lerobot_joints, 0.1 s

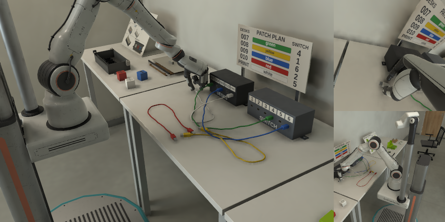R joints -16 32 106 -73 30 101, 711 116 28, 8 11 -99, 83 -56 1, 9, tips 21 43 177, 22 87 178, 9 60 103, -14 57 93, -30 56 84. Torso joints 488. Base. Camera -31 -1128 663, 36 81 -47, 89 -44 -7
{"j1.pos": -15.8, "j2.pos": 31.7, "j3.pos": 105.7, "j4.pos": -72.6, "j5.pos": 29.7, "j6.pos": 101.3, "grip.pos": 6, "thumb_x.pos": 21.1, "thumb_y.pos": 43.4, "thumb_z.pos": 177.2, "index_x.pos": 22.3, "index_y.pos": 86.6, "index_z.pos": 178.2, "middle_x.pos": 9.2, "middle_y.pos": 60.4, "middle_z.pos": 103.3, "ring_x.pos": -13.8, "ring_y.pos": 57.2, "ring_z.pos": 92.9, "little_x.pos": -30.4, "little_y.pos": 56.1, "little_z.pos": 83.7, "t1.pos": 488.5, "forward.pos": 0.0, "left.pos": 0.0, "turn_left.pos": 0.0}

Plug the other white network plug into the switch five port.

{"j1.pos": -15.8, "j2.pos": 31.5, "j3.pos": 105.8, "j4.pos": -72.2, "j5.pos": 29.5, "j6.pos": 101.0, "grip.pos": 5, "thumb_x.pos": 21.1, "thumb_y.pos": 46.4, "thumb_z.pos": 176.2, "index_x.pos": 22.2, "index_y.pos": 86.2, "index_z.pos": 178.6, "middle_x.pos": 8.2, "middle_y.pos": 62.4, "middle_z.pos": 108.3, "ring_x.pos": -14.6, "ring_y.pos": 57.1, "ring_z.pos": 93.6, "little_x.pos": -30.3, "little_y.pos": 55.1, "little_z.pos": 84.4, "t1.pos": 488.4, "forward.pos": -0.1, "left.pos": 0.0, "turn_left.pos": 0.0}
